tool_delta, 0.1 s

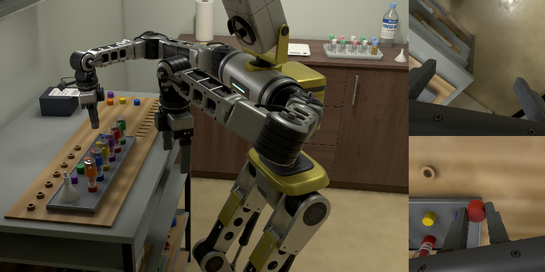R -348 664 1424, 9 100 1, -11 0 99, 24. L -61 547 991, 0 100 0, 39 0 -92, 110. Base. Camera 1607, 0 45 90, 100 -1 0

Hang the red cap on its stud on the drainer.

R498448493499500488496 L500500500 B500500500
